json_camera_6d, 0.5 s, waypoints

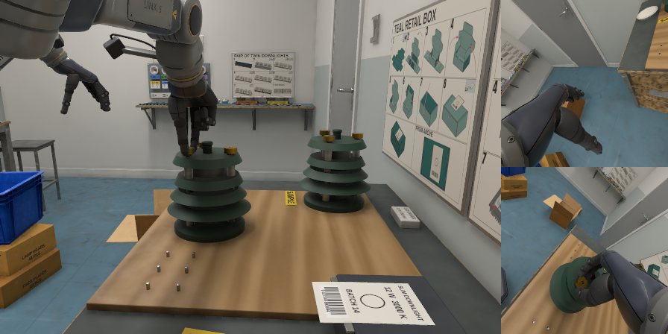R -118 -39 693, 0 97 24, 6 -24 97, 18, tips 14 30 124, 24 62 125, 6 64 125, -10 41 59, -21 40 53. L -457 -163 1042, 0 97 24, -70 18 -69, 96, tips 15 12 123, 21 -106 124, 4 -106 125, -13 -107 122, -28 -104 102. Base. Camera 321, 0 -97 -25
{"right": {"position": [-0.118, -0.039, 0.693], "rotation": [-0.998, -0.015, 0.061, 0.063, -0.237, 0.969], "gripper": 0.018, "thumb": [0.014, 0.030, 0.124], "index": [0.024, 0.062, 0.125], "middle": [0.006, 0.064, 0.125], "ring": [-0.010, 0.041, 0.059], "little": [-0.021, 0.040, 0.053]}, "left": {"position": [-0.457, -0.163, 1.042], "rotation": [0.717, 0.170, -0.676, -0.697, 0.175, -0.695], "gripper": 0.096, "thumb": [0.015, 0.012, 0.123], "index": [0.021, -0.106, 0.124], "middle": [0.004, -0.106, 0.125], "ring": [-0.013, -0.107, 0.122], "little": [-0.028, -0.104, 0.102]}, "base": [0.000, 0.000, 0.000]}

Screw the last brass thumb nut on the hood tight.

{"right": {"position": [-0.117, -0.039, 0.694], "rotation": [-0.491, -0.210, 0.845, 0.871, -0.121, 0.476], "gripper": 0.002, "thumb": [0.016, 0.040, 0.120], "index": [0.023, 0.055, 0.124], "middle": [0.006, 0.059, 0.123], "ring": [-0.011, 0.042, 0.056], "little": [-0.021, 0.041, 0.051]}, "left": {"position": [-0.457, -0.163, 1.042], "rotation": [0.717, 0.170, -0.676, -0.697, 0.176, -0.695], "gripper": 0.096, "thumb": [0.015, 0.012, 0.123], "index": [0.021, -0.106, 0.124], "middle": [0.004, -0.106, 0.125], "ring": [-0.013, -0.107, 0.122], "little": [-0.028, -0.104, 0.102]}, "base": [0.000, 0.000, 0.000]}
